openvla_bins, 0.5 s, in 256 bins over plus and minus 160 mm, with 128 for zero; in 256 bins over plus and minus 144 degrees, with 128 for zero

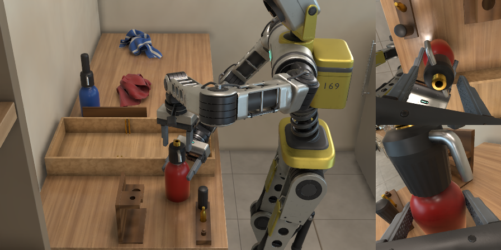R -33 148 1621, -47 73 -49, -86 -26 43, 79. L -32 59 1564, 0 85 53, -93 -20 32, 66. Base. Camera 1070, 0 -85 -52

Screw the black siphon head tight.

128 128 128 128 128 128 162 128 138 134 128 126 127 106 128 128 128
